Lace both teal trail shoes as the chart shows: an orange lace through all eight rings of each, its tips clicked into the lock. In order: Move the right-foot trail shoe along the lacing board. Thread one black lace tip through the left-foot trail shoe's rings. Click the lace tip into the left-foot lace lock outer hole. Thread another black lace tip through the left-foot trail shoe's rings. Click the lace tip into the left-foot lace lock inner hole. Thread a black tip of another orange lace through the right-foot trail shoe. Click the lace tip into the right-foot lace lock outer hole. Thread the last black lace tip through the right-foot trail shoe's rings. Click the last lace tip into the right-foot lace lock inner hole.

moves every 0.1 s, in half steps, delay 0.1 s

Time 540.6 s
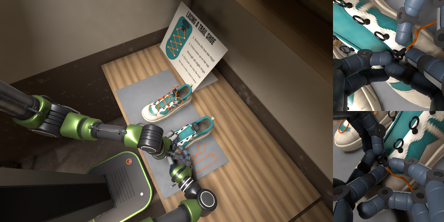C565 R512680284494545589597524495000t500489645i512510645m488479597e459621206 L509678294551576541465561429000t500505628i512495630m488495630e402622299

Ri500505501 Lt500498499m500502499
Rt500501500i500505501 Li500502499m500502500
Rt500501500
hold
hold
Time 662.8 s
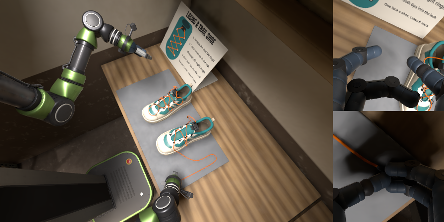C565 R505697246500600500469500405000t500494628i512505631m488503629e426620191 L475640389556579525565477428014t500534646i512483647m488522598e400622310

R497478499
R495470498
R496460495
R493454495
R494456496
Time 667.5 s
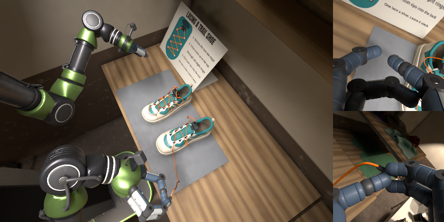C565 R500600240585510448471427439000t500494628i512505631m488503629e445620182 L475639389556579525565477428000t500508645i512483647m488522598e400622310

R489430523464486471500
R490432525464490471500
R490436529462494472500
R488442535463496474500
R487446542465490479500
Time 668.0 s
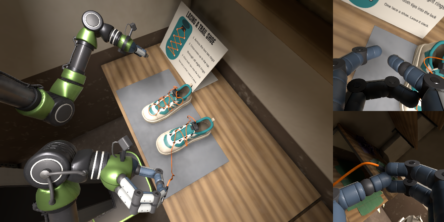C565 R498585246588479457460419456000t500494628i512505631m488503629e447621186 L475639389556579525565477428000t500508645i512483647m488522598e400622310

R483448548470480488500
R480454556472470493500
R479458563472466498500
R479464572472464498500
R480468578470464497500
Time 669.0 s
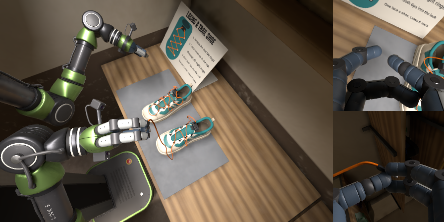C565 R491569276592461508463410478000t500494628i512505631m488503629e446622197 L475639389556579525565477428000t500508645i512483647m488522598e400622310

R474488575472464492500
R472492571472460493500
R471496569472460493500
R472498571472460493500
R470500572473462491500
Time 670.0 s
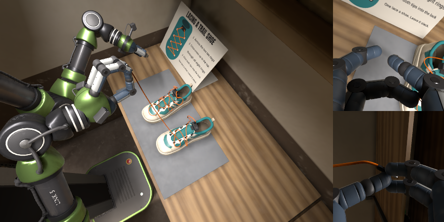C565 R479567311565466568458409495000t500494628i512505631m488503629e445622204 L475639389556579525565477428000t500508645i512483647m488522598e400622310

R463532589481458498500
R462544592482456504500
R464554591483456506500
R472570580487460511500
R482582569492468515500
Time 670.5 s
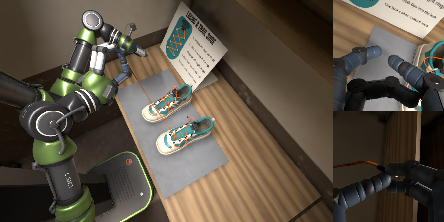C565 R470576333537477590458410495000t500494628i512505631m488503629e445622211 L475639389556579525565477428000t500508645i512483647m488522598e400622310

R496592546501482521500
R507592528509494524500
R509570509510500520500
hold
hold
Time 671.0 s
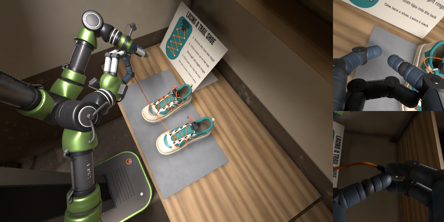C565 R469593342531480593471405489000t500494628i512505631m488503629e446622209 L475639389556579525565477428000t500508645i512483647m488522598e400622310

hold
hold
hold
hold
hold
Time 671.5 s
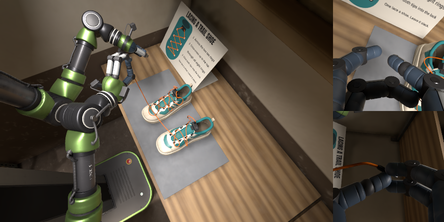C565 R469595342531480593472405489000t500494628i512505631m488503629e446622209 L475639389556579525565476428000t500508645i512483647m488522598e400622310

hold
hold
hold
hold
hold
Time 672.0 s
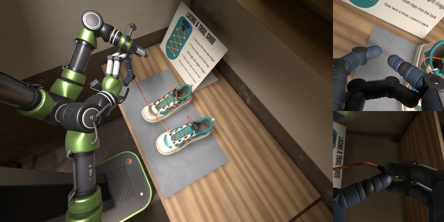C565 R469595342531480593472405489000t500494628i512505631m488503629e446622209 L475639389556579525565477428000t500508645i512483647m488522598e400622310

hold
hold
hold
hold
hold
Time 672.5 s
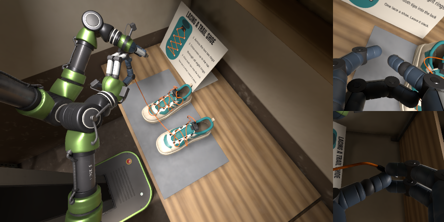C565 R469595342531480593472405489000t500494628i512505631m488503629e446622209 L475639389556579525565477428000t500508645i512483647m488522598e400622310

hold
R499472465501510488500
R500444431500520478500
R501420404500528469500
R501414395500532469500
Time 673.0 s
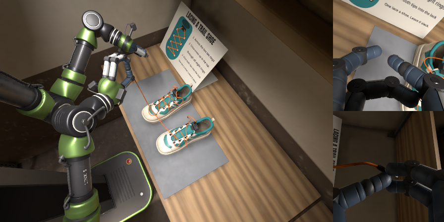C565 R470588334537477590462408492000t500494628i512505631m488503629e446622204 L475639389556579525565476428000t500508645i512483647m488522598e400622310

R501414395504534471500
R502418397508536474500
R502424399511536477500
R501432400512536479500
R499442405515534481500
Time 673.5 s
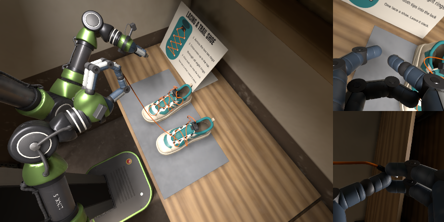C565 R470572314551466579446416499000t500494628i512505631m488503629e446622199 L475639389556579525565476428000t500508645i512483647m488522598e400622310

R497452411519532484500
R497462415523532484500
R496466418523530484500
R496468418524530482500
R495468420526530481500
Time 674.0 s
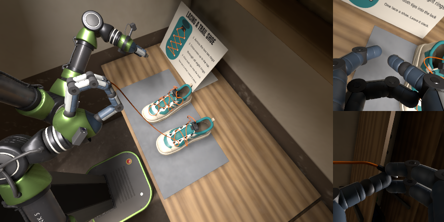C565 R470562296562450561436423502000t500494628i512505631m488503629e448622193 L475639389556579525565477428000t500508645i512483647m488522598e400622310

R495468425525530479500
R496468431526528481500
R495468444523524482500
R496470460519518484500
R497478475
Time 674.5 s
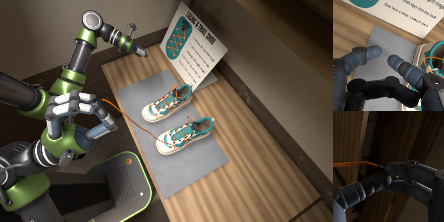C565 R470555281564433538427432503000t500494628i512505631m488503629e450622190 L475639389556579525565477428000t500508645i512483647m488522598e400622310

hold
hold
R498500496502500499500
hold
hold
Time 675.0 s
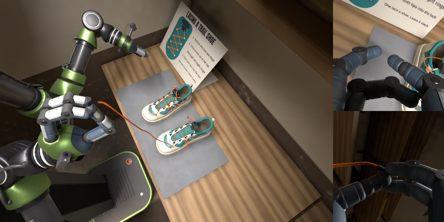C565 R470553279562429534425434502000t500494628i512505631m488503629e450622190 L475639389556579525565477428000t500508645i512483647m488522598e400622310

hold
hold
hold
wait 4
R479512521492486497500
R457526545486474494500
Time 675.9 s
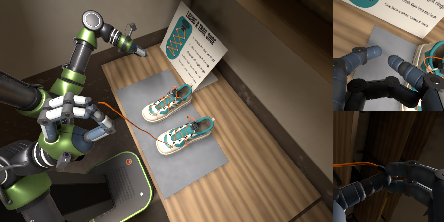C565 R469554280562429535424435502000t500494628i512505631m488503629e450622190 L475639389556579525565477428000t500508645i512483647m488522598e400622310

R438538565480464492500
R435542571482462491500
R434544576483462493500
R439544576481464493500
R448542572479466497500
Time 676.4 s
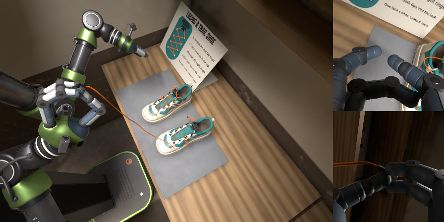C565 R456563296545433558422438490000t500494628i512505631m488503629e451622189 L475639389556579525565477428000t500508645i512483647m488522598e400622310

R460536564473468500500
R470532557470468501500
R478530555467468500500
R480532556466468499500
R480534561465466497500
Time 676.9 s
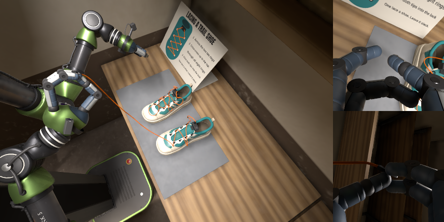C565 R449571310529447580425436485000t500494628i512505631m488503629e451622190 L475639389556579525565477428000t500508645i512483647m488522598e400622310

R481540567467466496500
R483544570469464495500
R487548570473466495500
R494554565478468495500
R505558556485478496500
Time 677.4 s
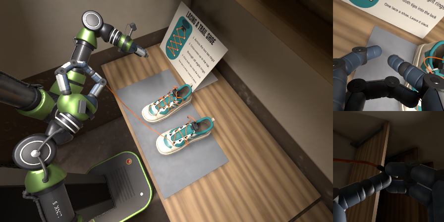C565 R446580324508464593427435481000t500494628i512505631m488503629e448622192 L475639389556579525565477428000t500508645i512483647m488522598e400622310

R514564547
R523568538
R526566532
R522548518
R511524508
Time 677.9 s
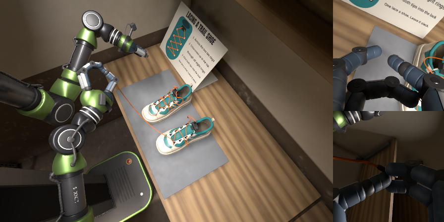C565 R450595335501469595427435479000t500494628i512505631m488503629e446622195 L475639389556579525565477428000t500508645i512483647m488522598e400622310

hold
hold
hold
hold
hold
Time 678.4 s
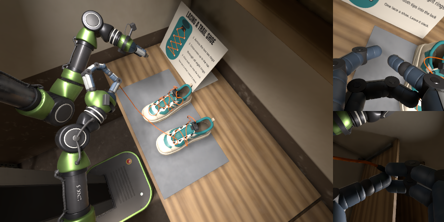C565 R450595335501469595427435479000t500494628i512505631m488503629e446622195 L475639389556579525565477428000t500508645i512483647m488522598e400622310

R498498496
hold
hold
hold
hold
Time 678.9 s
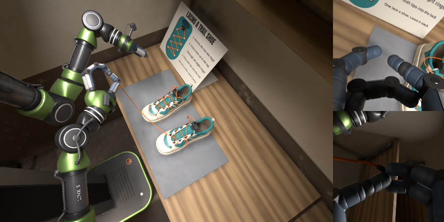C565 R450595335501469595427434479000t500494628i512505631m488503629e446622195 L475639389556579525565477428000t500508645i512483647m488522598e400622310

hold
hold
hold
hold
hold
R506468466508502498500
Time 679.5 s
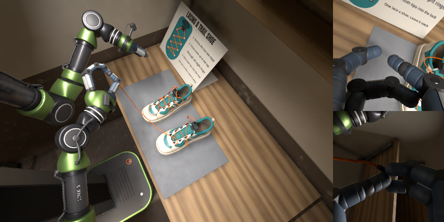C565 R450595335501469595427434479000t500494628i512505631m488503629e446622195 L475639389556579525565477428000t500508645i512483647m488522598e400622310

R514438438516502497500
R520414413522504496500
R524410406522506496500
R524410406522506496500
R525410408522508494500
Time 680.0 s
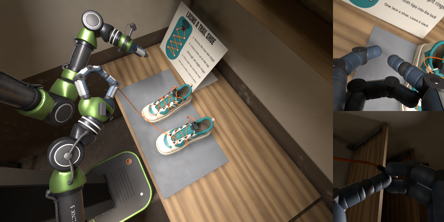C565 R454580319503457590425439473000t500494628i512505631m488503629e448621183 L475639388556579525565477428000t500508645i512483647m488522598e400622310

R526418407524514495500
R528426406526520494500
R531436407531526494500
R534442408532530493500
R534450413534532492500
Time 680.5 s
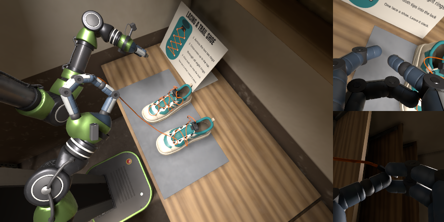C565 R460565302511443581420447474000t500494628i512505631m488503629e449618172 L475639389556579525565477428000t500508645i512483647m488522598e400622310

R531456416535532490500
R529460422536532487500
R526466425537530484500
R523472424535530485500
R522482421532530489500
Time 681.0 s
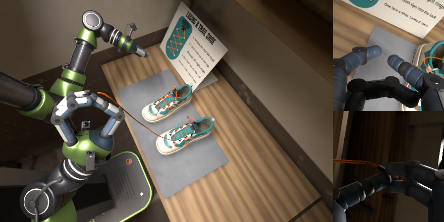C565 R468556284522424561410460481000t500494628i512505631m488503629e451615165 L475639388556579525565477428000t500508645i512483647m488522598e400622310

R521490414532530498500
R519500411532532507500
R517508407533532513500
R514518409533534513500
R509528413534532510500
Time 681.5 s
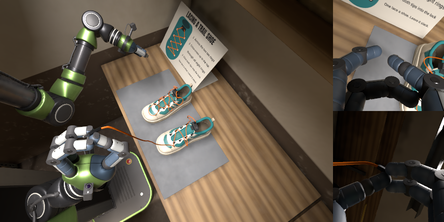C565 R473555263535413533408461495000t500494628i512505631m488503629e454613161 L475639388556579525565477428000t500508645i512483647m488522598e400622310

R501540420535530508500
R492554428534522501500
R482568435535516494500
R476578445533510486500
R470584452532508483500
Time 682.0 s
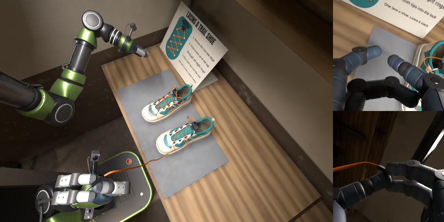C565 R472566248538408505407462499000t500494628i512505631m488503629e457613161 L475639388556579525565477428000t500508645i512483647m488522598e400622310

R470586461528506480500
R469584468524502480500
R471578481516496479500
R472568492507490479500
R479544499
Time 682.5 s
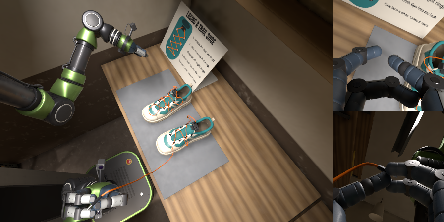C565 R465584241524403491403477494000t500494628i512505631m488503629e455614164 L475639388556579525565477428000t500508645i512483647m488522598e400622310

R488522499
hold
hold
hold
hold
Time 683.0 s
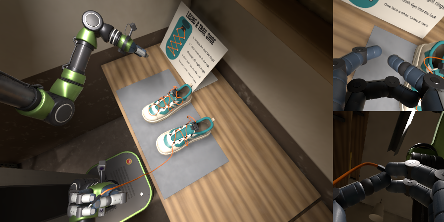C565 R464587241521403491402480492000t500494628i512505631m488503629e455614164 L475639388556579525565477428000t500508645i512483647m488522598e400622310

hold
hold
R498500501
hold
hold
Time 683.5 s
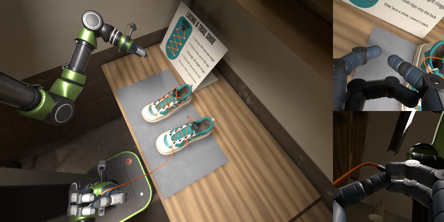C565 R464587242521403491402480492000t500494628i512505631m488503629e455614164 L475639388556579525565477428000t500508645i512483647m488522598e400622310

hold
hold
R478496528499496498500
R460494559499494498500
R445492584498494496500
R442492592498496496500
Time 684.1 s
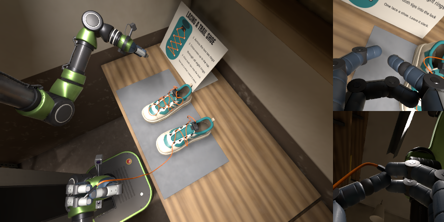C565 R459586250521402492402480490000t500494628i512505631m488503629e455617172 L475639388556579526565477428000t500508645i512483647m488522598e400622310

R447492592493498495500
R452494590488498494500
R463496584478494491500
R471498583470488488500
R476500585464486484500
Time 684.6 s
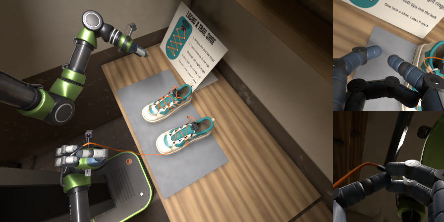C565 R450585268517401501402483489000t500494628i512505631m488503629e451621185 L475639389556579525565477428000t500508645i512483647m488522598e400622310

R481502589459486484500
R481502594459488484500
R481502598458488482500
R483504599458490482500
R489508596459492484500
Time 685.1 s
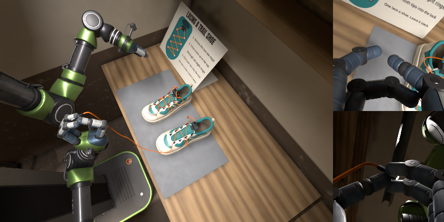C565 R445585289504404529402491483000t500494628i512505631m488503629e450621188 L475639389556579525565477428000t500508645i512483647m488522598e400622310

R494512580460492495500
R496512566459492507500
R500514555459492515500
R503514552458492518500
R505516553459492517500
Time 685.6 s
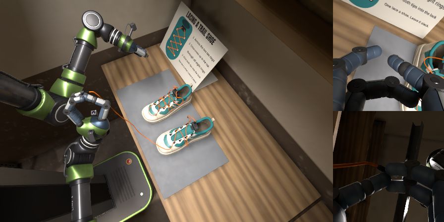C565 R445589307503419558403483481000t500494628i512505631m488503629e449622189 L475639389556579525565477428000t500508645i512483647m488522598e400622310

R506518555459490515500
R506522559459488515500
R507524561459486515500
R508526567460484515500
R507524565463482511500
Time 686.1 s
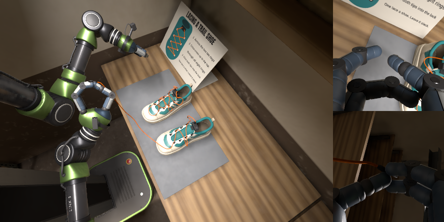C565 R447594321505440580408466480000t500494628i512505631m488503629e449622189 L475639389556579525565477428000t500508645i512483647m488522598e400622310

R506516548475486508500
hold
hold
hold
hold
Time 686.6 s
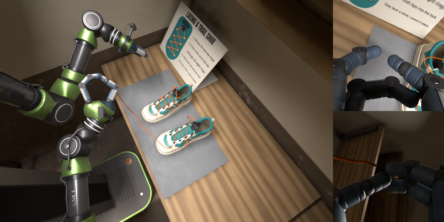C565 R447597328501449586411461478000t500494628i512505631m488503629e448622191 L475639389556579525565477428000t500508645i512483647m488522598e400622310

hold
hold
R500500496
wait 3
R521506516501498515500
R542512537503494530500
R562518555504494540500
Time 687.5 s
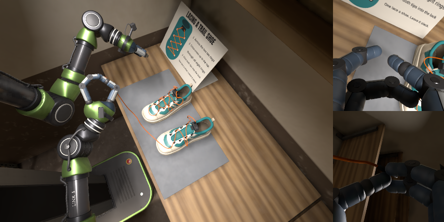C565 R449597329503449586413457478000t500494628i512505631m488503629e447622193 L475639388556579525565477428000t500508645i512483647m488522598e400622310

R565522557506492544500
R566526555506492544500
R565528547506492544500
R562532537506494544500
R560536529506496544500
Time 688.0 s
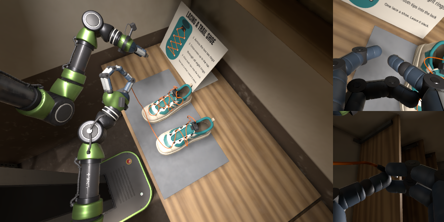C565 R464603341514448584432433471000t500494628i512505631m488503629e446622203 L475639389556579525565477428000t500508645i512483647m488522598e400622310

R561544520506498546500
R560546513508498545500
R558550505508500545500
R556550497507500543500
R557552490507502543500
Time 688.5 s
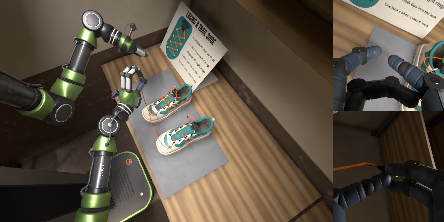C565 R476611345528450582455418466000t500494628i512505631m488503629e446622207 L475639389556579525565477428000t500508645i512483647m488522598e400622310

R557552486507502543500
R560552482504500540500
R565552478500498538500
R565550473501498535500
R565550469503500534500
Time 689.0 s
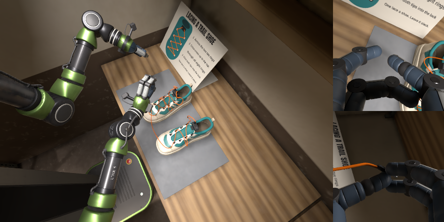C565 R489623343543458580482409462000t500494628i512505631m488503629e447622207 L475639389556579525565477428000t500508645i512483647m488522598e400622310

R561552466505502533500
R560554462507502532500 L500500491500502500500
R553556463508502531500 L504514458498512496500
R546560462508504531500 L508530421499522494500
R535566461507504532500 L511542390498530492500
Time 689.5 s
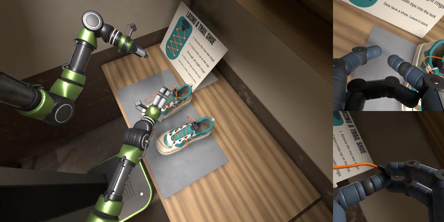C565 R504636336553468578506409458000t500494628i512505631m488503629e447622204 L475641385558578523562476426000t500507645i512483647m488522598e399622307

R523568460507502532500 L513544380497534493500
R506570462505496529500 L513546380494534492500
R494570465502492523500 L513546380491536491500
R481570465500492518500 L514548382490536489500
R470568466501492515500 L514548382490536489500
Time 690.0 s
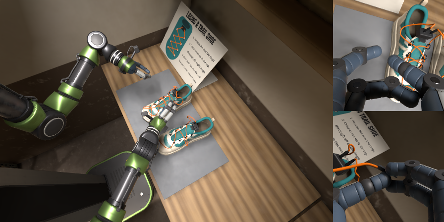C565 R507650329558476578524414456000t500494628i512505631m488503629e446622202 L478650363565575508544471415000t500507645i512483647m488522598e395622297

R465566464500494513500 L512548383489536490500
R466562461502496513500 L514546382488538488500
R476554458501500511500 L518546385486540489500
R489544459502504508500 L521542392486538489500
R510528462503508505500 L524534415489532490500
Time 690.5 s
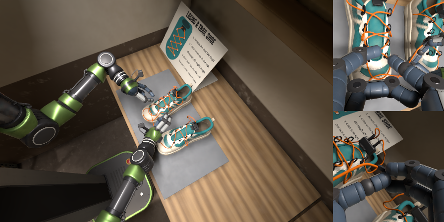C565 R501665320558482580535417456000t500494628i512505631m488503629e444622197 L483661335570569480514460409000t500507645i512483647m488522598e391622292

R525516464504510505500 L524522440491526491500
R523506474504508503500 L526514461494522492500
L527510469495520494500
L529510473496518495500
R499498498500502500500 L530508475496516495500
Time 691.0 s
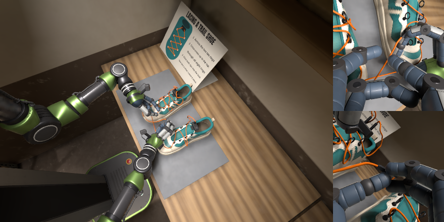C565 R504668314562482577534419453000t500494628i512505631m488503629e443622195 L488665324569563465496455411000t500507645i512483647m488522598e393622296

L523504482
R497498499 L511500490499506498500
hold
hold
hold
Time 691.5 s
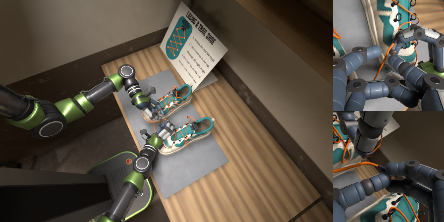C565 R504668314563482576534419453000t500494628i512505631m488503629e443622195 L492666320567561458488453412000t500507645i512483647m488522598e396622300

hold
hold
hold
R498498501 L498498501
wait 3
L507498492493496508500
L515498486487494515500
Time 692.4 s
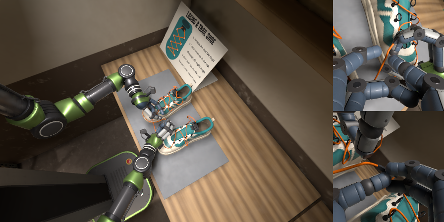C565 R504668315563482576534419453000t500494628i512505631m488503629e443622195 L492666321567561459488453412000t500507645i512483647m488522598e396622300

L522498481481490520500
L522498481481490520500
L518504482484492517500
L512508488
L506510495
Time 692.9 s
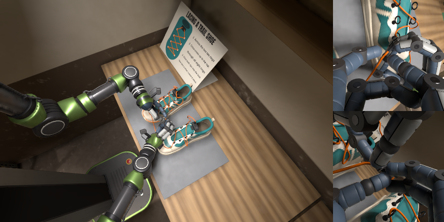C565 R504668315563482576534419453000t500494628i512505631m488503629e443622195 L496666317562565455500443418000t500507645i512483647m488522598e398622301

L503506501
L501504502500500500500
hold
L500500500
hold
